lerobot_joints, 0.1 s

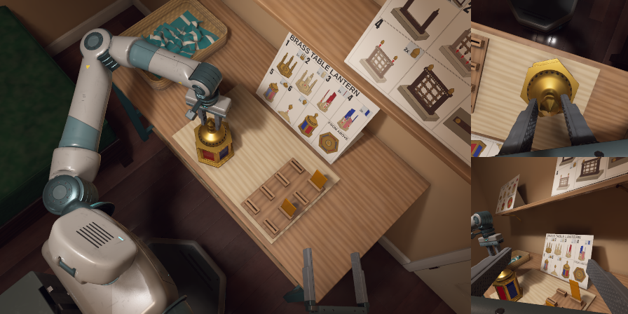R joints 23 33 41 137 -81 88 16, 470 -319 1198, 66 74 -7, 68 -64 -36, 128. L joints 98 46 -84 116 -80 98 -83, 530 224 1037, 0 0 -100, -44 90 0, 39. Torso joints 681. Base. Camera 212 -248 2166, 25 27 -93, 75 -67 0
{"right_j1.pos": 23.0, "right_j2.pos": 33.4, "right_j3.pos": 41.3, "right_j4.pos": 136.7, "right_j5.pos": -80.8, "right_j6.pos": 87.6, "right_j7.pos": 16.1, "right_grip.pos": 100, "left_j1.pos": 98.1, "left_j2.pos": 46.4, "left_j3.pos": -84.0, "left_j4.pos": 116.0, "left_j5.pos": -79.8, "left_j6.pos": 98.0, "left_j7.pos": -83.2, "left_grip.pos": 31, "t1.pos": 680.7, "forward.pos": 0.0, "left.pos": 0.0, "turn_left.pos": 0.0}

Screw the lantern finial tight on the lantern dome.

{"right_j1.pos": 22.9, "right_j2.pos": 33.4, "right_j3.pos": 41.3, "right_j4.pos": 136.7, "right_j5.pos": -80.8, "right_j6.pos": 87.6, "right_j7.pos": 16.1, "right_grip.pos": 100, "left_j1.pos": 100.0, "left_j2.pos": 46.5, "left_j3.pos": -86.7, "left_j4.pos": 116.1, "left_j5.pos": -79.1, "left_j6.pos": 96.3, "left_j7.pos": -50.9, "left_grip.pos": 31, "t1.pos": 681.1, "forward.pos": 0.1, "left.pos": 0.0, "turn_left.pos": 0.0}
